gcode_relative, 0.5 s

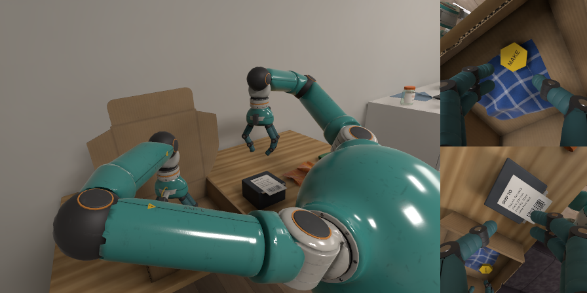R 366 -144 1008, 0 0 -100, -99 -15 0, 42, tips 0 -30 145, 12 29 146, -12 29 146. L 461 186 899, 0 0 -100, 88 47 0, 48, tips 0 32 145, 12 -32 147, -12 -32 147. Base. Camera -6 556 1362, 57 -73 -39, -81 -58 -9

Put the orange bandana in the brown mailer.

T1 G91 G1 X5.0 Y-7.3 Z-1.6 A0.0 B0.0 C1.0 S41.7
T2 G91 G1 X-9.3 Y-24.4 Z42.3 A-0.1 B-0.1 C-1.3 S38.4
T2 M100 (thumb) 0.0 -0.8 -0.4
T2 M100 (index) 0.0 2.1 -0.4
T2 M100 (middle) 0.0 2.7 0.6
